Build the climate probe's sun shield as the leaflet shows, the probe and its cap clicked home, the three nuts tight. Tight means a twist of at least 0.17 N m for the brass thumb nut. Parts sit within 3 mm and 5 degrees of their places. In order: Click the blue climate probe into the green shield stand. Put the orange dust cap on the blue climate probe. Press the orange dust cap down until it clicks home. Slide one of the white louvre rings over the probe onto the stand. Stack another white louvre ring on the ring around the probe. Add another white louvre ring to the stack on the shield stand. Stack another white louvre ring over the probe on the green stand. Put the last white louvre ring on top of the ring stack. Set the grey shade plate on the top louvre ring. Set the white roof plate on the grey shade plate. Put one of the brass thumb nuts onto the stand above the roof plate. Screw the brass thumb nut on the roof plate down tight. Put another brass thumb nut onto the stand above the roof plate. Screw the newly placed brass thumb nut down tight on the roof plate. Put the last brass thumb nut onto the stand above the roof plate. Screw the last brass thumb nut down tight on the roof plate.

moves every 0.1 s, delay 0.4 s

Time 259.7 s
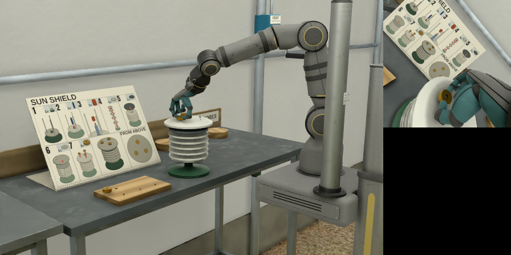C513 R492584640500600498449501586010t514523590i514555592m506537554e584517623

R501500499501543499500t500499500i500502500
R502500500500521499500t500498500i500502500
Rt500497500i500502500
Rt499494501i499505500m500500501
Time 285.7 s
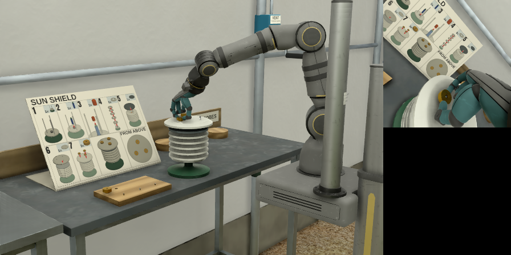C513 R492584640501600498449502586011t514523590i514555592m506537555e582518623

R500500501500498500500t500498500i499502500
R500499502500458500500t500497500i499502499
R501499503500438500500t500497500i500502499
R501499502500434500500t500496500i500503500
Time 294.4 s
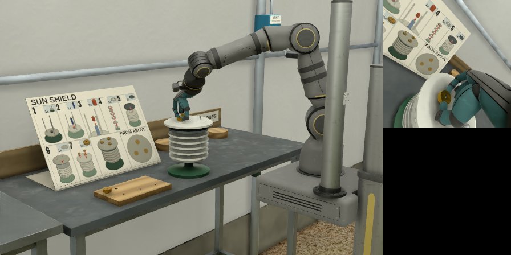C513 R492584640500600501455500589011t513523591i516555592m506538552e583518623

R500500500500513500500
R500500500500512500500
hold
hold
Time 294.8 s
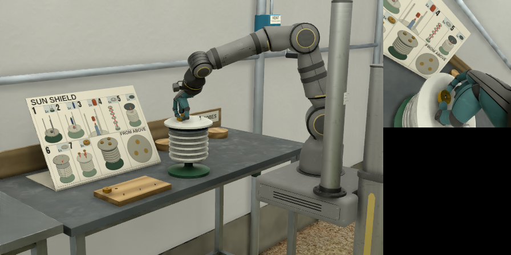C513 R492584640500600501456500590011t514523591i516554592m506538552e582518623

hold
R500500501500507500500
R500500501500513500500
R500500501500512500500
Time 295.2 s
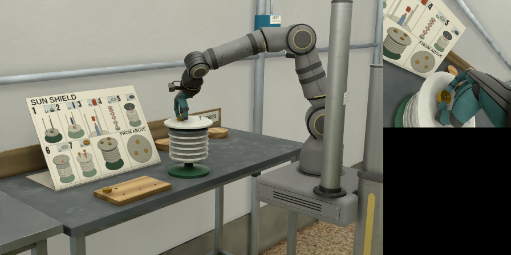C513 R492584640500600501465500594011t513523591i516555592m506538552e580519623

hold
hold
hold
R500500501500507500500
R500500501500513500500
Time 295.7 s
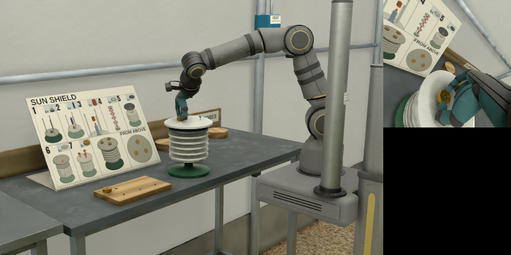C513 R493584640500600501476500597011t513523591i516554592m506538552e577520623

R500500500500518501500
R500500500500518500500
R499500500500513500500
hold
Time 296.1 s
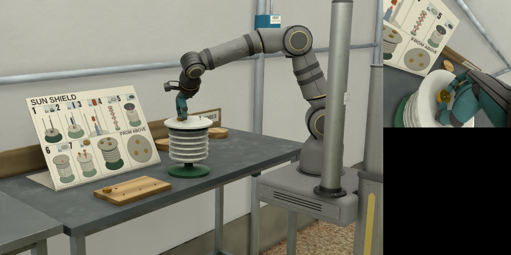C513 R493584640500600500486500599011t513523591i516554592m506538552e576520623

hold
Rt509515492i502485492
hold
hold
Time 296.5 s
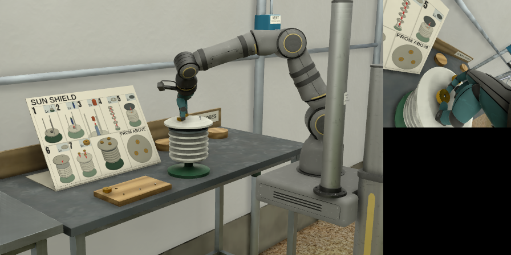C513 R493584640500600500499500600010t512523591i516554592m506538552e572522623

hold
R498500502i499484491
Rt504511495i498487493
R499500502t501503499i499496499
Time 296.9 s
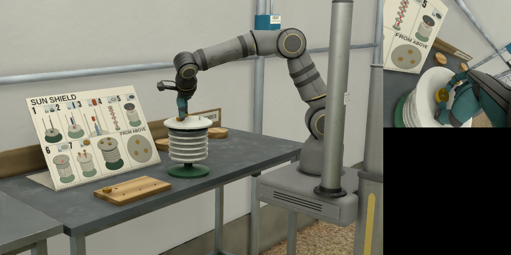C513 R493584640500600500499500600011t515522591i519554592m506538552e572522623

R500501502500495500500t501499500i502501500
R500501503499475500500t500498500i503502500
R499501503499453500500t500497500i501502500
R499499503500438500500t500497500i501503500
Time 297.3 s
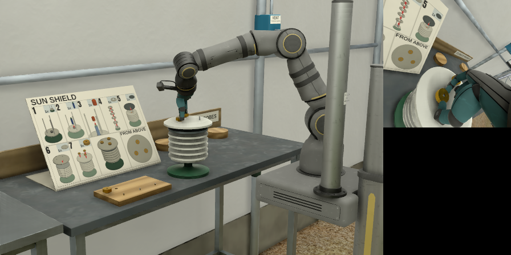C513 R493584640500600501499500600010t515522591i515553592m506538552e572522623

R500498502501440500500t499494500i500507500m500499502
R500498501501459501500t499497499i497507499m500499506
Ri497504499m500499507
Ri497501500m500499506
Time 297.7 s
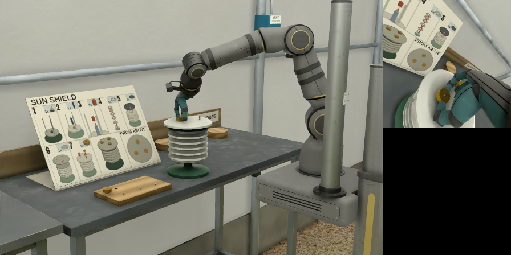C513 R493584640501600500445500583016t515519591i519557593m506538552e583518623

Ri498499500m500500504
hold
R499500501m500500502
R497500500
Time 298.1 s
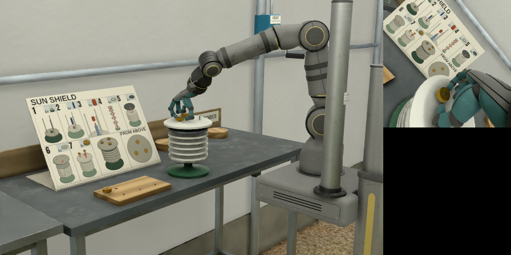C513 R492584640500600501425499566020t514516590i516563592m506536559e590516623

R495500499
hold
hold
hold
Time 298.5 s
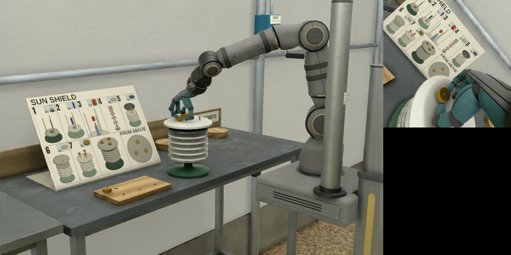C513 R492584640500600501426499567020t514516590i514562592m506536562e589516623

Rt500503500i500496499
Rt500505501i500495500
Rt500505500i500495500
Ri500495500
Rt500502500i501495500
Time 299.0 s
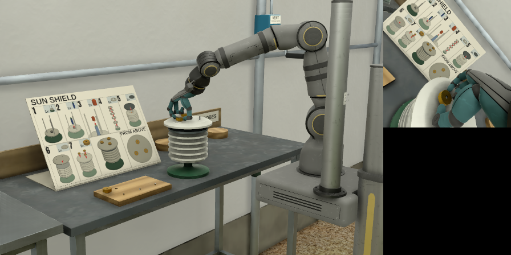C513 R491584640500600501426499567019t514517590i514561592m506536562e588516623

Rt500498500i500499500
Rt500504498i501494497m500500499
Rt501511496i502489494m500500497
Rt501514494i503487492
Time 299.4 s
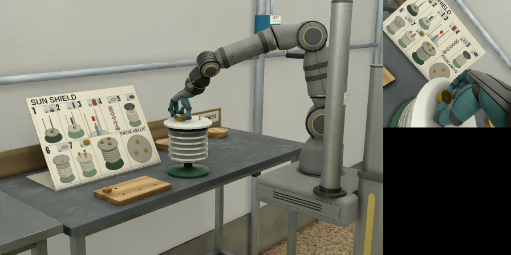C513 R491584640500600501426499567013t514520591i514555592m506536562e588516623

Ri502487493m500500497
Rt502515494i503485493m500500497
hold
Rm500500497
Ri499485491
R499500499499501499500
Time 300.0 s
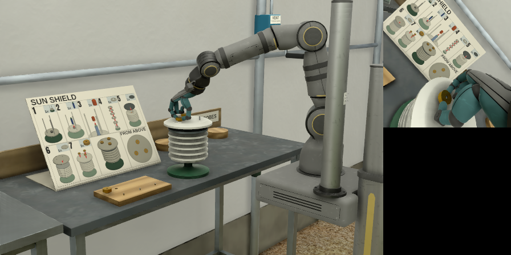C513 R491584640500600501426499567010t514522590i515555591m506536558e588516623

R499500500500506500500m500500498
R500500500500512500500
R500500501500516500500
R500500501500517500500t504515493i492486492m500501499
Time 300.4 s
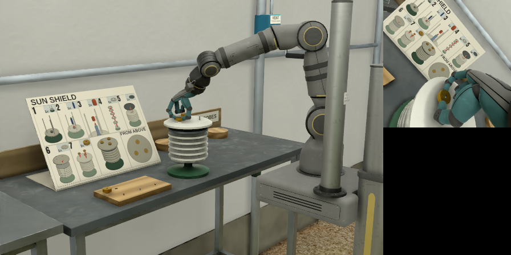C513 R491584640500600500426500567009t515522591i524552592m506536555e588516623

R500500501500511500500
hold
Rt507514492i494485490m500501499
hold
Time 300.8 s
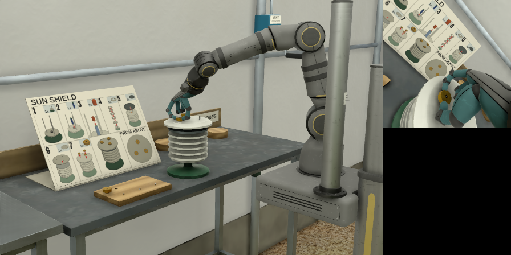C513 R491584640500600500438500579008t512524591i525552591m506537554e586517623

hold
Rt506514493i499485491
hold
R501499501500500500500
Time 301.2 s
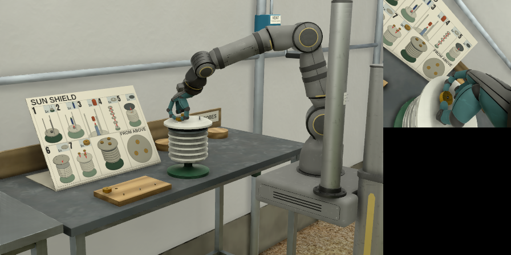C513 R490584639500600500441499581009t514524591i519554592m506538553e585517623

hold
R501499501
hold
hold
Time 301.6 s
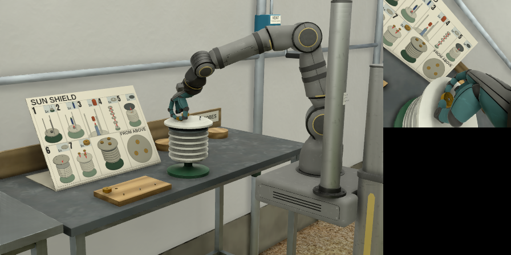C513 R490584639500600500441500581009t516524591i518553592m506538553e585517623

R501499501500500500500
hold
hold
hold
R501499501500500500500
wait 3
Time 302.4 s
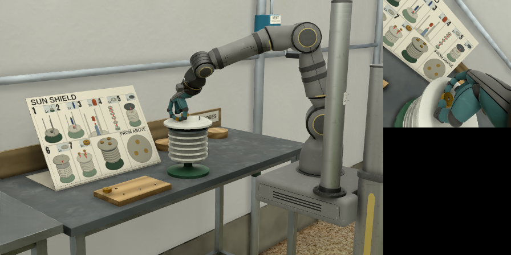C513 R490584639500600500440500580009t516524591i518553592m506538553e584517623

Rt504513494
Rt502507497i499492496
Rt500499500i500500501
Ri500502500
Rt498497500i501503500
R501500501t499497500i501503500
Rt499496500i501504500
Rt498494500i498506500m500499504
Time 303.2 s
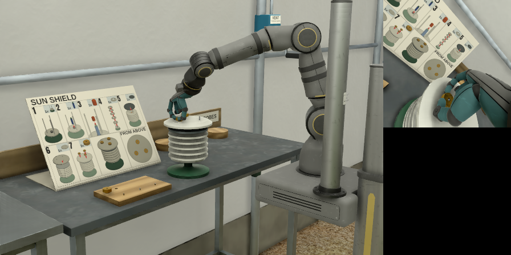C513 R490584639500600501440499580010t517523591i518554592m506538553e584517623

Rt498496500m500500505
Rt498498500i497503500m500500505
Ri497501500m500500505
Rm500499504
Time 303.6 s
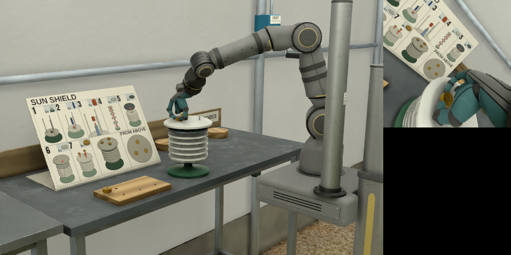C513 R490584639500600501441499580018t516518591i518560592m506537555e584517623

Rm500499504
hold
hold
R502492503500499500500
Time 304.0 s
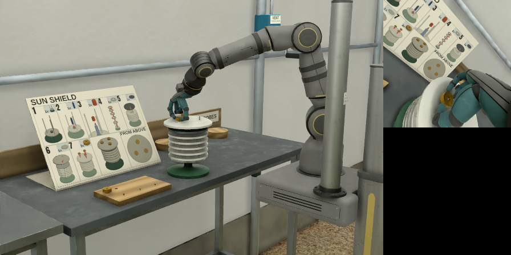C513 R490584639500600501441499580019t514517591i515561592m506537560e584517623

R503484503500496500500t499498500i499502500
R500474502500491500500
R494470497500487500500
R484474489500485500500
R474483480500485500500
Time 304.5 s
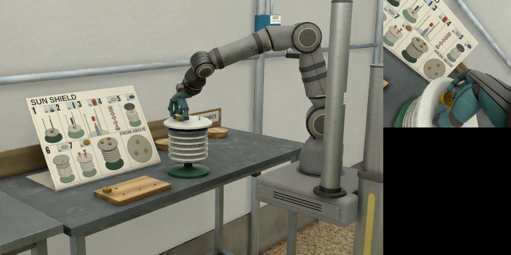C513 R491582639500600501439499579019t514517591i514562592m506536562e585517623

R465495470500484500500
R459504464500483501500
R457513461500482501500
R458518461500482501500
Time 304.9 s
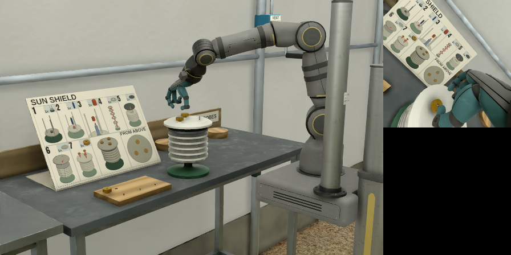C513 R487573637500600501428499569022t513516591i513563592m506536562e585517623

R459524462500483501500
R461527463499484501500
R463531463499485501500
R465533464499485501500
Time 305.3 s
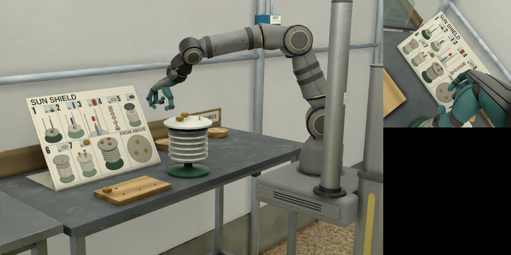C513 R471576622500600501413499550022t513516591i513563592m506536562e572522624

R467536465500486501500
R469539466500486500500
R471543467499487500500
R474545469499488500500
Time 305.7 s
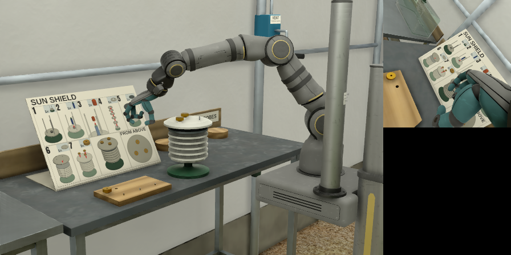C513 R457587608499600500405499532022t513516591i513563592m506536562e558531622

R478546473499489500500
R483544477500490500500
R489537485500492500500
R495527490500494500500
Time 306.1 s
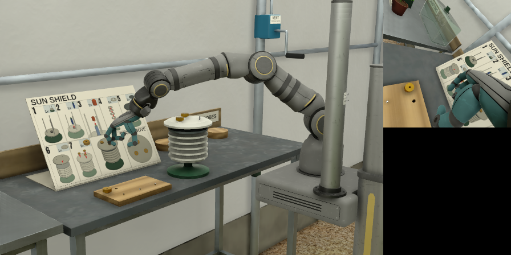C513 R447600597500600500402500518022t513516591i513563592m506536562e547545618

R498515496
hold
hold
hold
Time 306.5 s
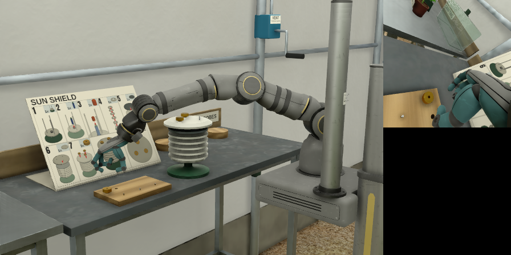C513 R441615589501600500400501506022t513516591i513563592m506536562e541557615

R499504500499499501500
R497508498
R498513498500499501500
R499513498500499501500
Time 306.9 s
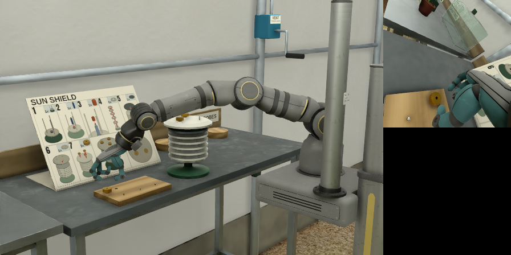C513 R441618588501600500400501504022t513516591i513563592m506536562e540558614

R500512500
R500511500
hold
hold
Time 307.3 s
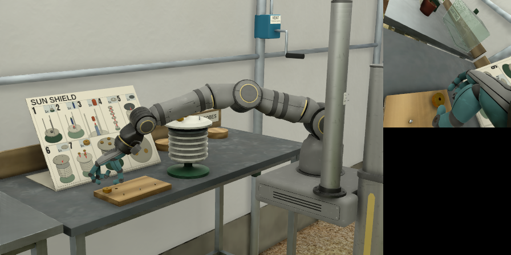C513 R440623587499600500400499503022t513516591i513563592m506536562e540560614

hold
Rt501503500i501497500
Rt501505500i501495500
Ri501495500
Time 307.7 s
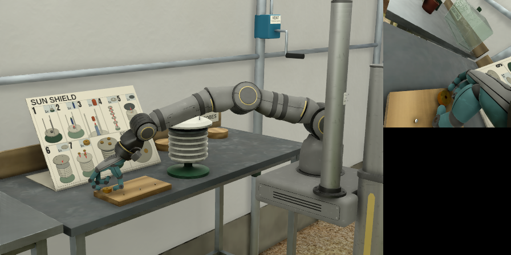C513 R440625587499600500400499502021t513516591i513563592m506536562e539562614

Ri500495500
R501500501t500502500i500495500
Rt500502500i500495500
Rt500500499i500499500
Rt500501499i501498498m500500499
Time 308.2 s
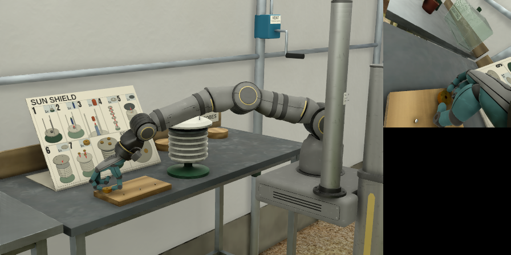C513 R440625587499600500400499502014t514520591i514557592m506536562e539562614

Rt500504498i501495497m500500497
Rt500506498i501494497
R500498501m500500497
R501490501t500506499i501492498m500500497
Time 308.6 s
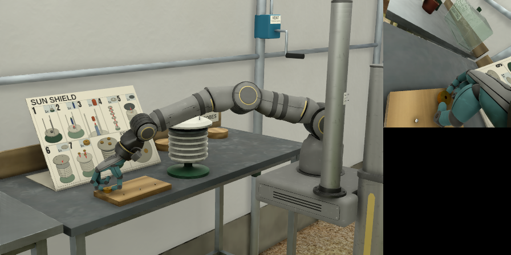C513 R440625587499600500400499502013t514520590i514555592m506536562e539561614

R502481500
R506470498500499502500m500500497
R510462495500498504500
R519453491500497506500
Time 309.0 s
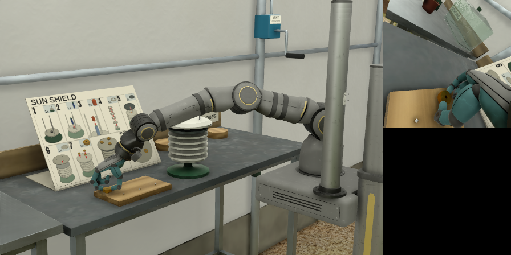C513 R440625587499600500400499502011t514522590i515555591m506537558e539561614

R526448488500497507500t501506497m500500498
R533447488500496508500
R536447488500496508500
R537448490500495507500m500501499e540458507
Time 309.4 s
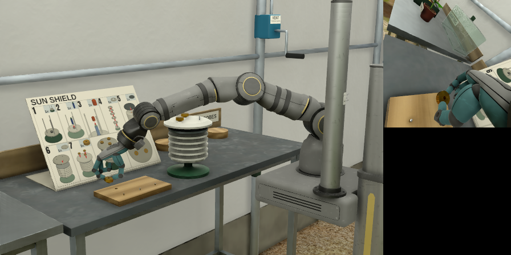C513 R443612585495600500400495500011t514522591i515554592m506537556e544550615

R538448491500495506500
R539449495500495506500
R540449497499494505500
R540449501499494504500
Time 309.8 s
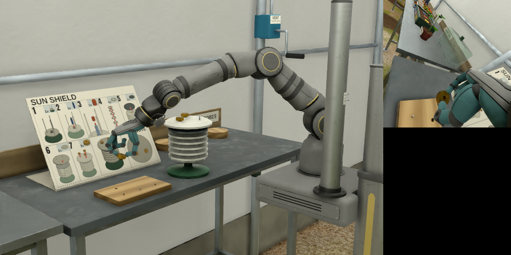C513 R457590580484599499402484494011t515522591i515554592m506537554e558532616

R540449504499493504500
R540450509500493503500
R540452514500492502500
R540454520500492501500
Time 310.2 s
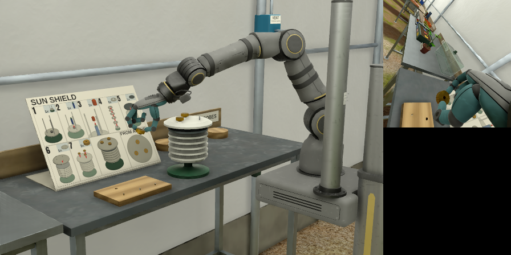C513 R469574579477597497403477488011t515522591i515554592m506538553e575521619

R539456526500491500500
R537460533500490499500
R535464539499488499500
R532471546500487498500
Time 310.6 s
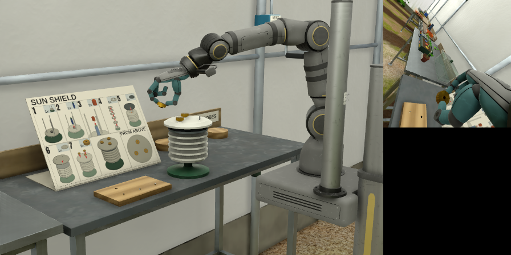C513 R484557583474596495406474480011t515522591i515554592m506538553e594515619

R529478551500486497500
R524488556501485496500
R519497559502484496500
R514507560503482496500
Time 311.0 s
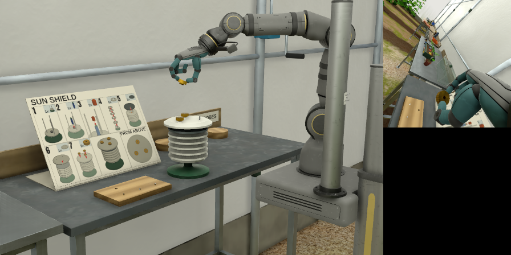C513 R497544596475597492409474468011t515522591i515554592m506538553e608516617

R510515558503480495500
R507522552503479495500
R504526545503479495500
R502529536504479496500
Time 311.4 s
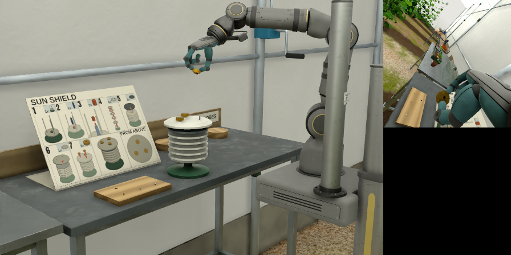C513 R505542616482598490416479450011t515522591i515554592m506538553e609515620

R501530531504479496500
R500530524504479497500
R500529520504479497500
R499527515504478498500
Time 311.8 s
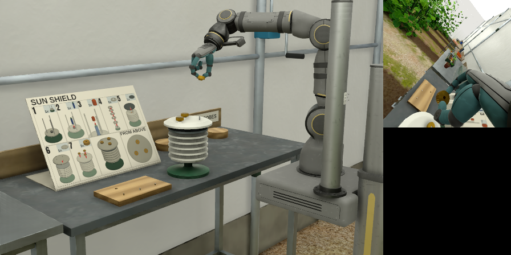C513 R507553634491599490434486427011t515522591i515554592m506538553e597515625

R500526512504478498500
R500525509503478498500
R500524508503479499500
R499522505503479499500
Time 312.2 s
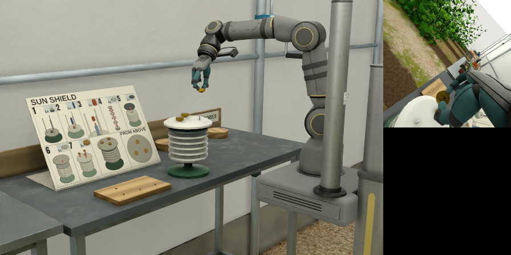C513 R507563641496600493456492411011t515522591i515554592m506538553e586517629

R500520504503479499500
R500518502503479499500
R500516502502481500500
R500512501502485500500
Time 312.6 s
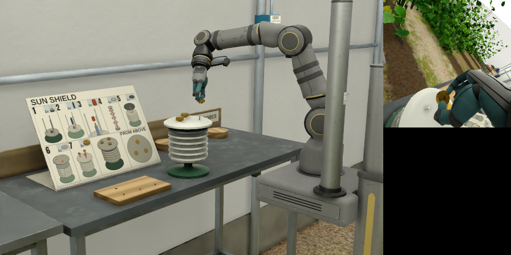C513 R507571644499600496478496403011t515522591i515554592m506538553e577521633

R501508501501489500500
R501504501501494500500
hold
hold
